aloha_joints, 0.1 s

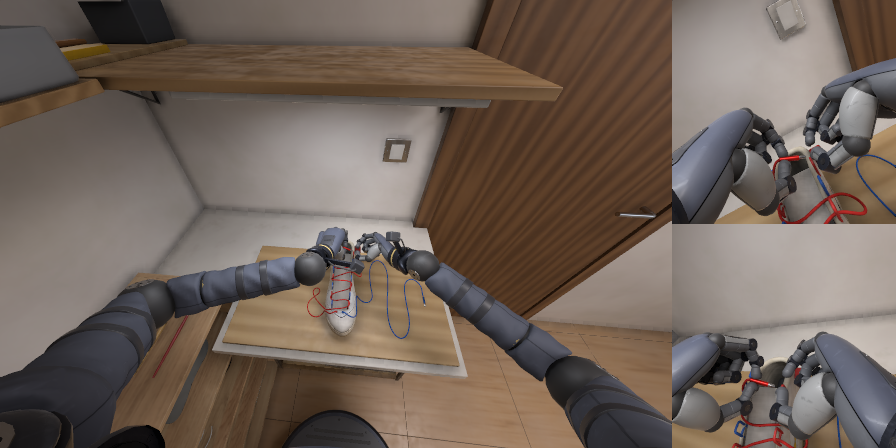R joints 33 33 -53 98 37 -33 76, 573 -18 1012, 6 81 -59, 100 -9 -2, 5, tips 18 33 107, 18 62 108, 6 43 74, -10 40 66, -21 39 59. L joints 49 31 -78 106 -4 -59 86, 577 15 1017, 39 -26 -88, -91 6 -41, 0, tips 17 -36 106, 20 -53 108, 6 -44 66, -10 -41 59, -22 -41 54. Torso joints 845. Base. Camera 132 6 1560, 71 6 -70, 8 -100 0
[0.855, 0.534, -1.354, 1.846, -0.071, -1.036, 1.509, 0.00, 0.017, -0.036, 0.106, 0.020, -0.053, 0.108, 0.006, -0.044, 0.066, -0.010, -0.041, 0.059, -0.022, -0.041, 0.054, 0.574, 0.575, -0.916, 1.704, 0.654, -0.575, 1.331, 0.05, 0.018, 0.033, 0.107, 0.018, 0.062, 0.108, 0.006, 0.043, 0.074, -0.010, 0.040, 0.066, -0.021, 0.039, 0.059, 0.845, 0.000, 0.000, 0.000]

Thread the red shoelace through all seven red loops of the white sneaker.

[0.833, 0.534, -1.352, 1.813, -0.086, -0.985, 1.522, 0.00, 0.018, -0.039, 0.105, 0.020, -0.051, 0.106, 0.006, -0.044, 0.066, -0.010, -0.041, 0.059, -0.021, -0.041, 0.054, 0.563, 0.575, -0.928, 1.666, 0.668, -0.531, 1.306, 0.05, 0.018, 0.032, 0.106, 0.019, 0.062, 0.108, 0.006, 0.044, 0.074, -0.010, 0.041, 0.066, -0.021, 0.039, 0.059, 0.845, 0.000, 0.000, 0.000]
